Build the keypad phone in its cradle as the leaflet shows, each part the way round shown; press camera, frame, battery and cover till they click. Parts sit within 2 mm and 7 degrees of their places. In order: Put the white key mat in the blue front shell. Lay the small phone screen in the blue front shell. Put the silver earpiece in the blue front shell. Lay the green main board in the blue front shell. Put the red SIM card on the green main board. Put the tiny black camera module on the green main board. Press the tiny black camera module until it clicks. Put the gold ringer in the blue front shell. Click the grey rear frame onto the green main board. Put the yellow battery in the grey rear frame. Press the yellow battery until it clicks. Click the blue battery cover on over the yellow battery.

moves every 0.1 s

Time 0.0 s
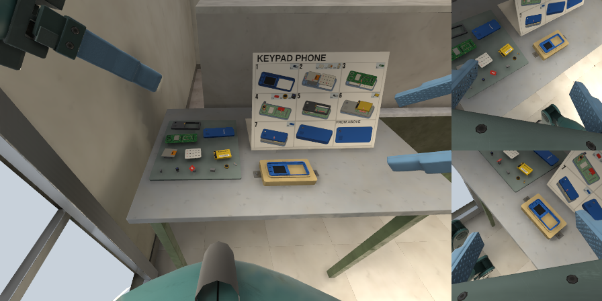C543 R557541301447569550546474585110e634535224 L469522308552567553573497432110e399545294 E498543

hold
R500497500 L500497500
R500490500e500491501 L500490500e500490500
R500482500e500482500 L500482500e500482500
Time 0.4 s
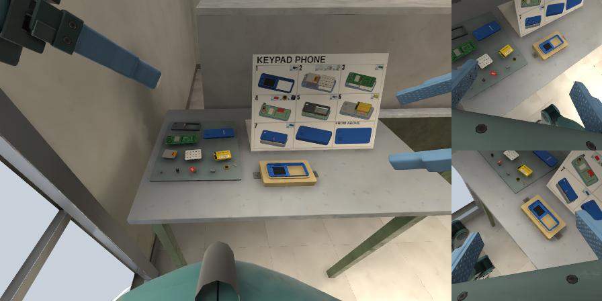C543 R557539301447569550546474585110e634535225 L469520308552567553573497432110e399545295 E498543

R500477500e500478501 L500477500e500477500
R500475500e500479503 L500476500e501476500
R500477500e500479502 L500477500e501477501
R500482500e500481499 L500481500e500482500
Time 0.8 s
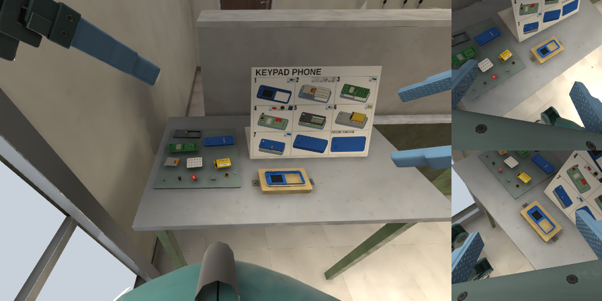C543 R560542303448569550547474584110e636539228 L472523311552567553573497431110e402548299 E498543

R500489500e499482494 L500488500e498488498
R500496500
hold
hold
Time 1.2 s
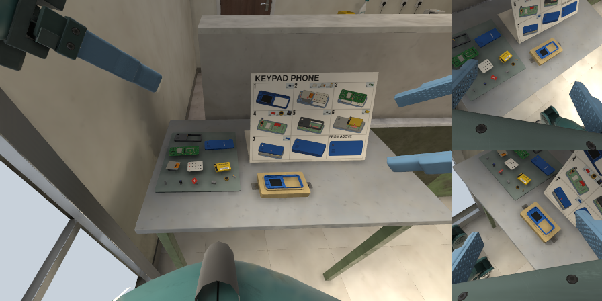C543 R560539302448569550547474584110e636533224 L472520309552567553573497431110e401544297 E498543

hold
hold
B500499503
B501495511
B501488524
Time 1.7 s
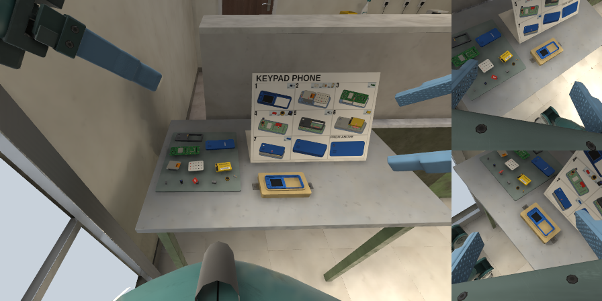C543 R560539302447569550546473585110e636533225 L472520309552567553573497432110e401543296 E498543

B502482537
B503477549
B505472559
B505469566
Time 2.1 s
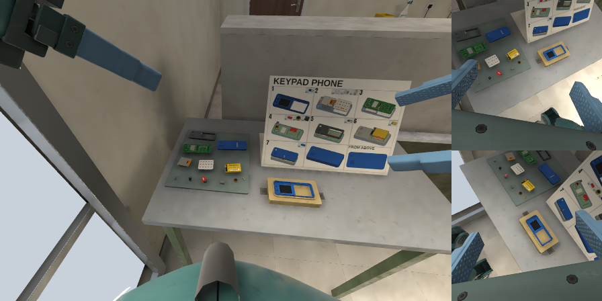C543 R559539302446569549544474586110e637534227 L471521307551567554575497434110e400544292 E498543

B506466572
B506465574
B506466572
B506468569
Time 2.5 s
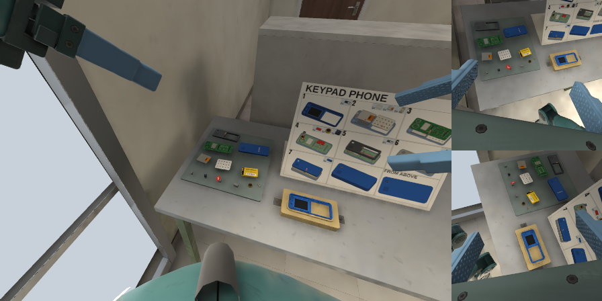C543 R558542304446569549544474586110e635537229 L470523310551567554574497433110e399547295 E498543

B505471563
B504474556
B503479544
B502485533
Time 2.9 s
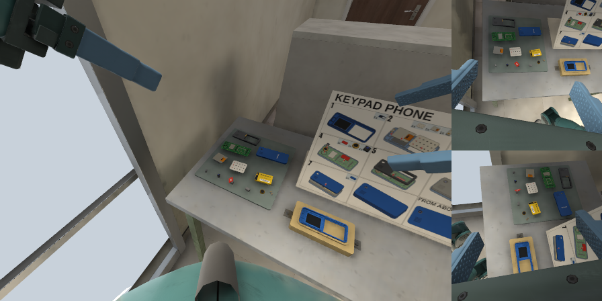C543 R553537303447569550546474585110e629531227 L465518311552567553573497432110e394541298 E498543

B501491519
hold
hold
hold
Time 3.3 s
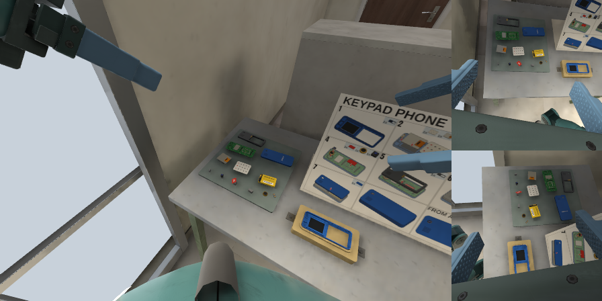C543 R553536302448569551547474584110e628531224 L465518311553567552572497431110e394541299 E498543

hold
hold
hold
E488505
E462514
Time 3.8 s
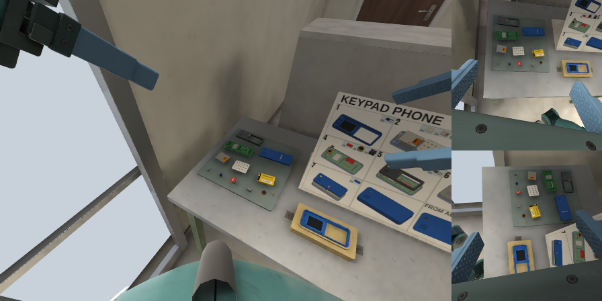C543 R553536303448569550547474584110e628531226 L465518311552567553573497431110e394541298 E497544

E433525
E417531
E423529
E448520
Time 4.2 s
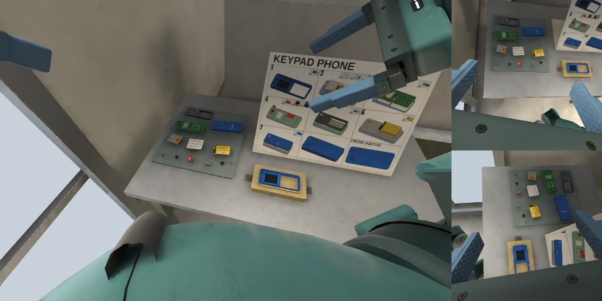C550 R533538318435569531518474595110e629532268 L447519298533567566591497458110e384542263 E478551

hold
hold
hold
hold
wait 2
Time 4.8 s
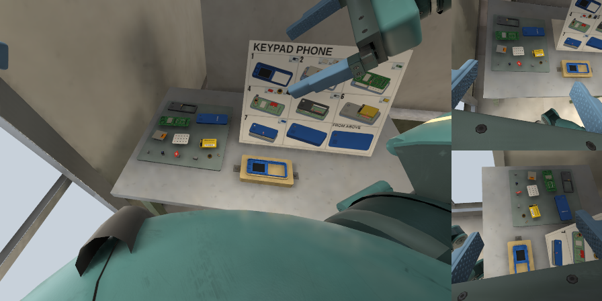C552 R527537320432569526510474596110e626531279 L443518292527567569594497465110e382541253 E475552

R494504503
R486510507
R477517512499500499500
R470521516498500499488
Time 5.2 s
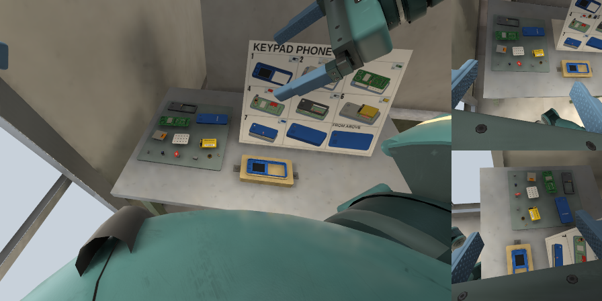C552 R521541323433569525509474596110e624532287 L443518292527567569594498465110e382541253 E475552

R465525518497500499500
R462527520496500498479
R460528521495500498500
R460528521495500498487
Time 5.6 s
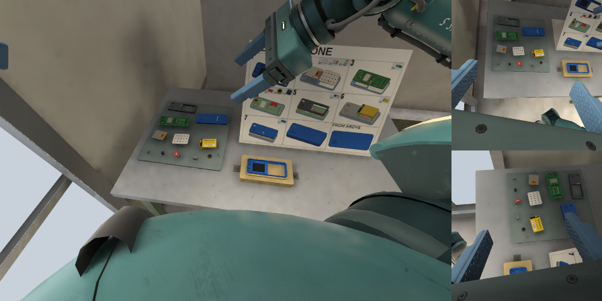C552 R505552331434572521508480598087e611539309 L443518292527567569594498466110e382541253 E475552

R461528520495500498500e462516536
R461528520495499498488
R461528520495500497500
R462530520495500497487
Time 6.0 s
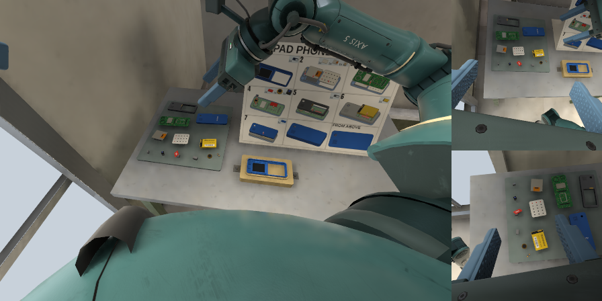C552 R487564340437576514507487599066e594546323 L443518292527567569594498466110e382541253 E475552

R464533520495500498500
R467535518495500498496
R469538517495500498500
R472540516496500498500
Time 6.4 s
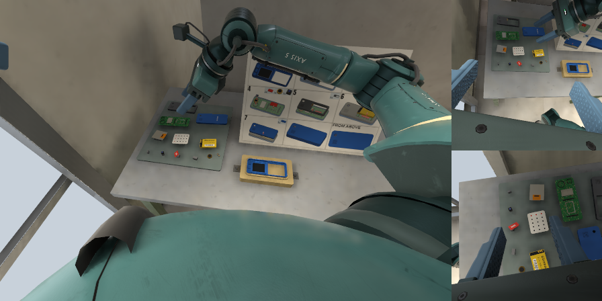C552 R472579347439579507506495600053e578554329 L443518292527567569594498466110e382541253 E475552

R477544513496500498500
R482545510497500499500
R489541507498500499500
R495535505
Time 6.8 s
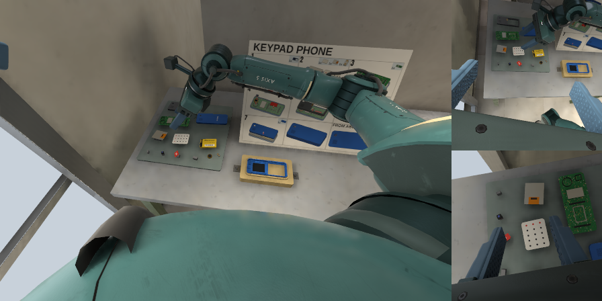C552 R464598351441581503505500600053e569561330 L443518292527567569594497465110e382541253 E475552

R499524502
R500514501
R500508501
R500504500
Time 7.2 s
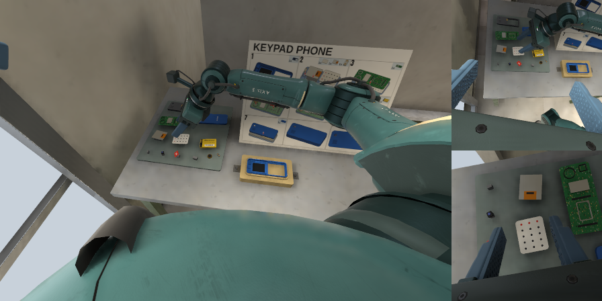C552 R463605352441581503505500600053e568565329 L443518292527567569594497465110e382541253 E475552

hold
hold
hold
R499506500
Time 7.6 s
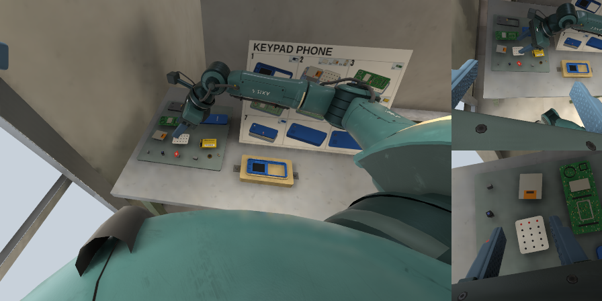C552 R463606352441581503506500600053e568565329 L443518292527567569594497465110e382541253 E475552

R498513500500499500500
R498518500
R498519500
R498516500
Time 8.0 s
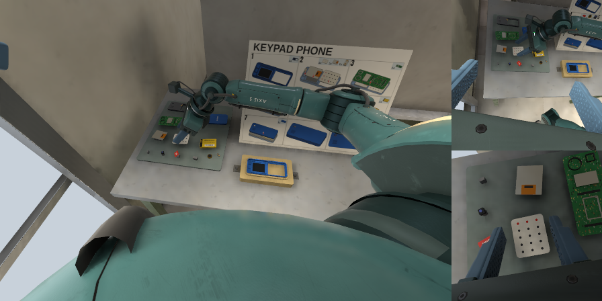C552 R463614352441581502505500600053e567568328 L443518292527567569594497465110e382541253 E475552

R500512500
R500507500
R500504500
R500502500
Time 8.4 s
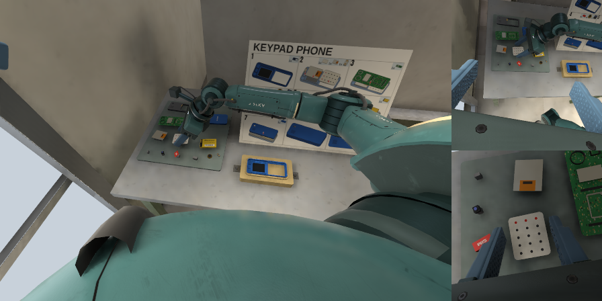C552 R462616352441581503504500600053e567569327 L443518292527567569594497465110e382541253 E475552

hold
R500500500500500500487
hold
hold
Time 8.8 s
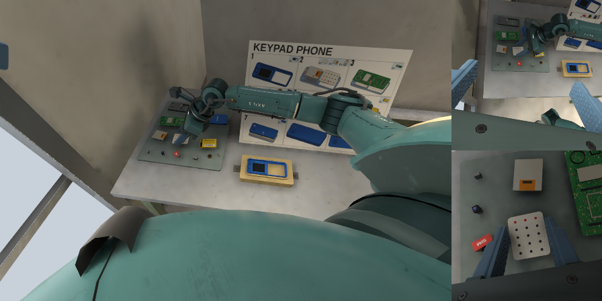C552 R462616352441581503504500600043e567569327 L443518292527567569594497465110e382541253 E475552

hold
hold
R500500500500500500497
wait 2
R501492500
R503484499
R512477496e514488502
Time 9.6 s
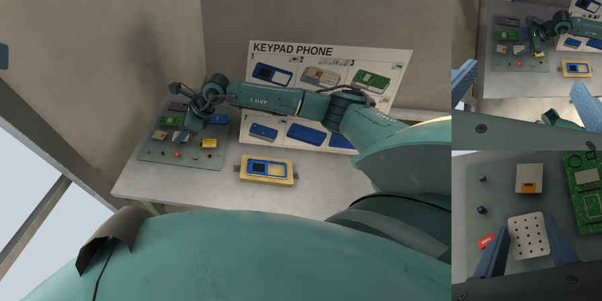C552 R464612351441581503505500600043e568568328 L443518292527567569594497465110e382541253 E475552

R522475491500501500500e525485500
R535481486
R543490483500501500500
R546496482500501500500
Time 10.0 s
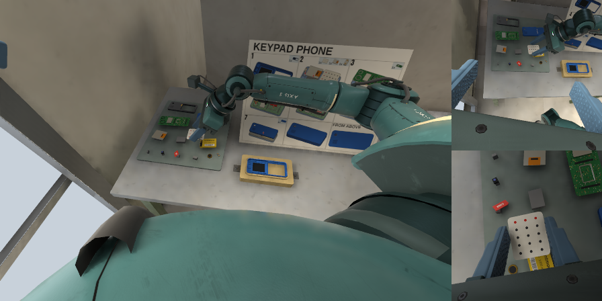C552 R480605345441581504507500600043e583562325 L443518292527567569594497465110e382541253 E475552

R546499481500502500500
R547500481
R547500482500502500500
R547500482
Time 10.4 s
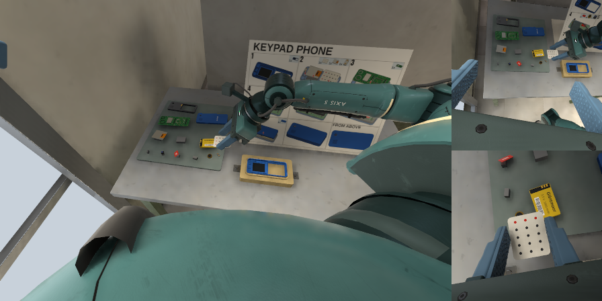C552 R500604337441581506510499600043e602555314 L443518292527567569594497465110e382541253 E475552

R548501481499502500500
R547501482
R546501482500501499500
R546502482500501499500
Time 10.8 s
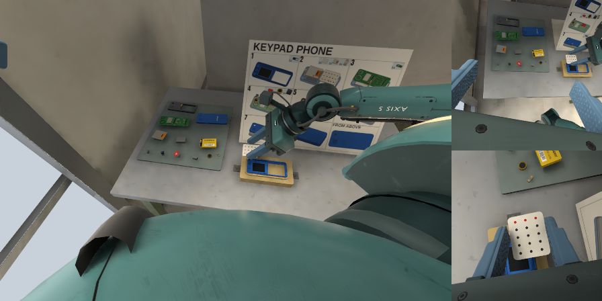C552 R521605329442581507512500599043e618541298 L443518292527567569594497465110e382541253 E475552

R543503483500501500500
R537506486500501500500
R529509489
R518511494
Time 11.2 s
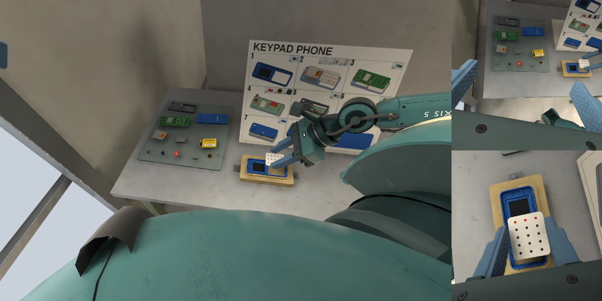C552 R535608323441581508513500599043e624527285 L443518292527567569594497465110e382541253 E475552

R508510498
R503507499
R501504499
hold
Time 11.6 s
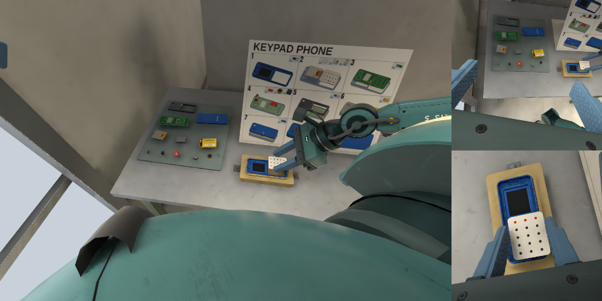C552 R537610323441581508513500599043e624527285 L443518292527567569594497465110e382541253 E475552

hold
hold
R500502497
R500504495500501500500
R500505495
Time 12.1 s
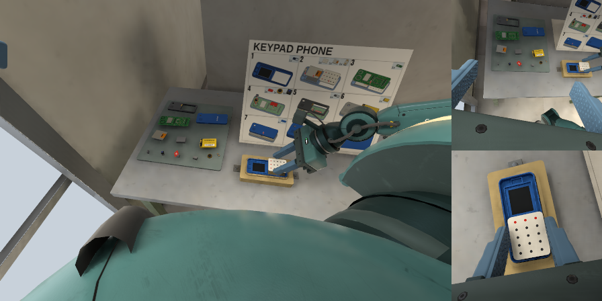C552 R536611321441581508514500599043e624527285 L443518292527567569594497465110e382541253 E475552

R500505497
R500505499
R500504500
hold
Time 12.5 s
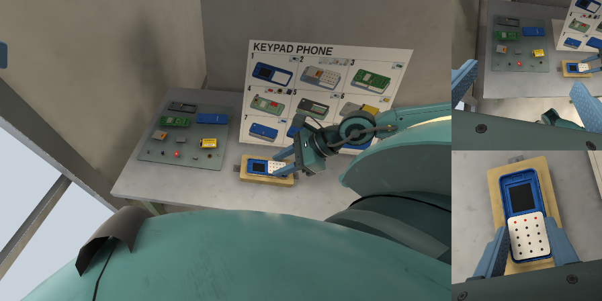C552 R536613321441581508514500599043e624527286 L443518292527567569594497465110e382541253 E475552

hold
hold
R500500500500500500506
hold
hold
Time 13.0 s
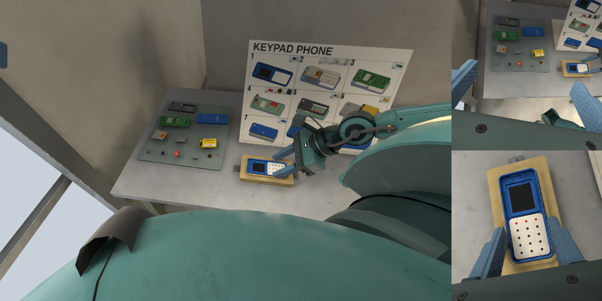C552 R536613321441581508514500599049e624527286 L443518292527567569594497465110e382541253 E475552

hold
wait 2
R498492501
R494485502
R481483507
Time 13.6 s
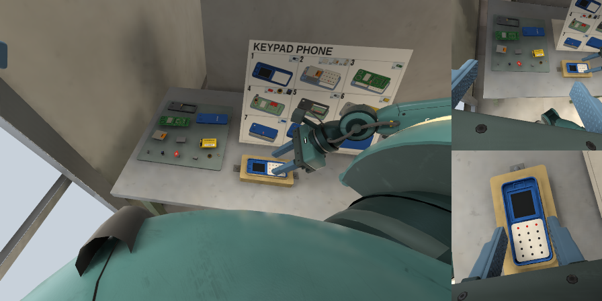C552 R535609322442581508514500599049e624527285 L443518292527567569594497465110e382541253 E475552

R466486512500501500500
R456491517500502500500
R452496518500503501503
R450498519500503501500e471541541
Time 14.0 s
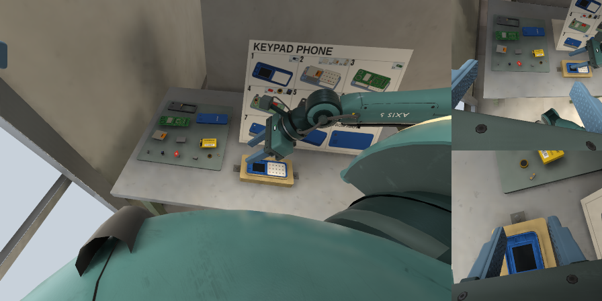C552 R515606329441580510517500599052e618541298 L443518292527567569594497465110e382541253 E475552

R450499519500503500497e466537540
R449500520500503500500
R450501519500503501500
R451500519500503501500
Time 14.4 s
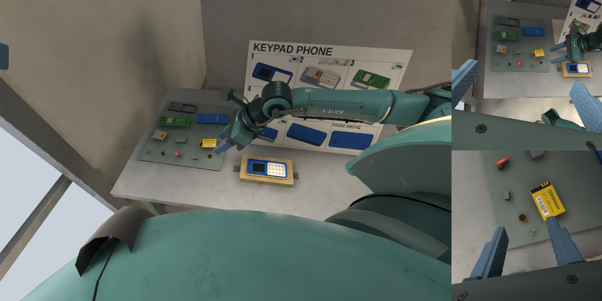C552 R493606337442580512521500598047e602557314 L443518292527567569594497465110e382541253 E475552

R451499519501503501500
R451500519501503501500
R451500519500503501500
R451500519500503501500
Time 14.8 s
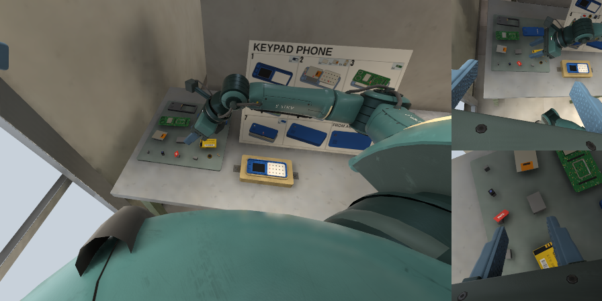C552 R472606346442580515525500597047e581565324 L443518292527567569594498466110e382541253 E475552

R450501519
R452502518500502500500
R455503517500502500500
R462507515
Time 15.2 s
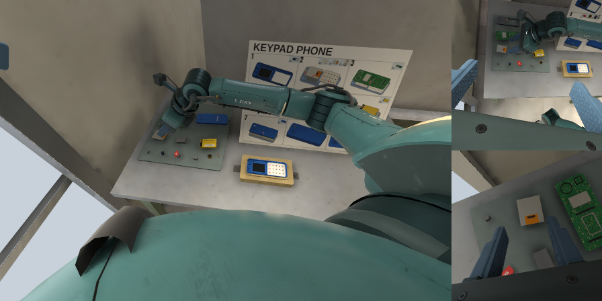C552 R451607353442580517528500596047e559568329 L443518292527567569594498466110e382541253 E475552

R469510513501501501500
R482511508
R493511504
R498508502
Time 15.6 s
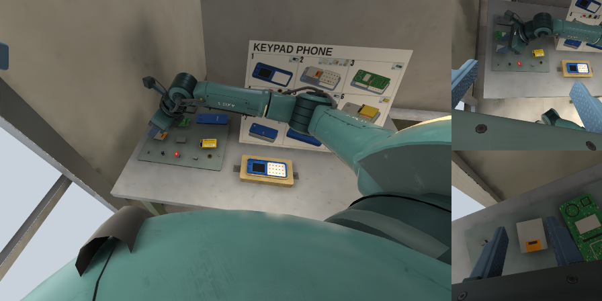C552 R444611356442579517529500596047e550570329 L443518292527567569594497465110e382541253 E475552

R499505501
hold
hold
hold
R500504501
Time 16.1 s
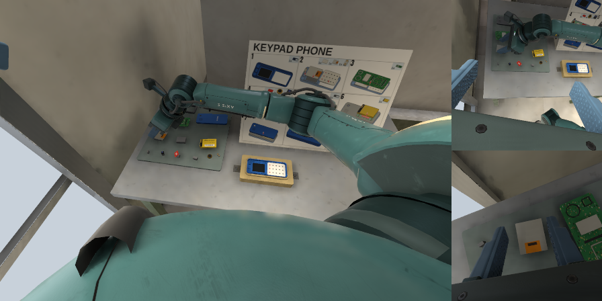C552 R444612356442579518529500596047e549570328 L443518292527567569594497465110e382541253 E475552

R500509501
R500510500
R500509500
R500506500
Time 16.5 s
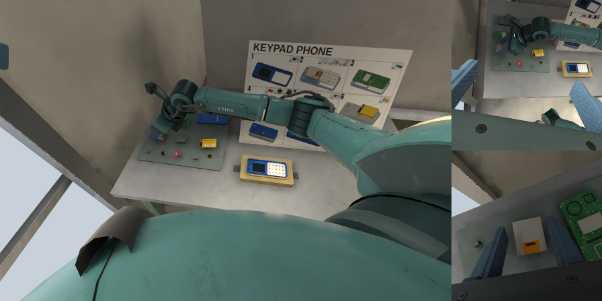C552 R444615357442579518529500596047e549572328 L443518292527567569594497465110e382541253 E475552

R500504500
hold
hold
R500500500500500500486
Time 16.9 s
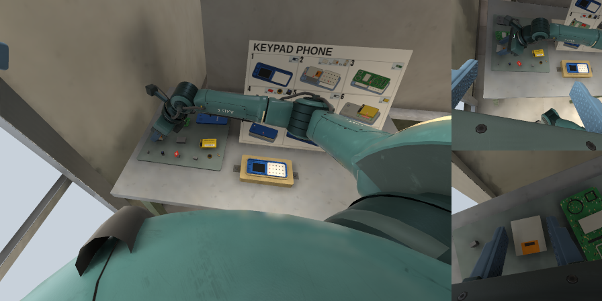C552 R444616357442579518529500596047e549572327 L443518292527567569594497465110e382541253 E475552

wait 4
R500500500500500500496
hold
hold
R501491499
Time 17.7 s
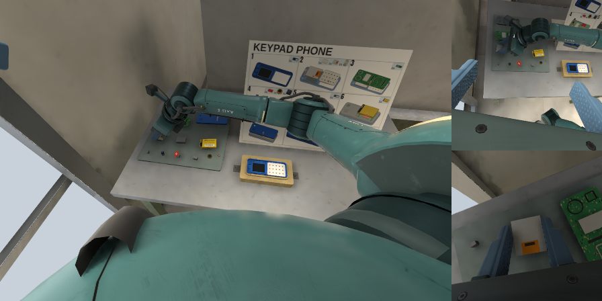C552 R444616357442579518529500596036e549572327 L443518292527567569594497465110e382541253 E475552

R504483498
R515478494500499500500
R529478488e532489504
R540484483500498500500
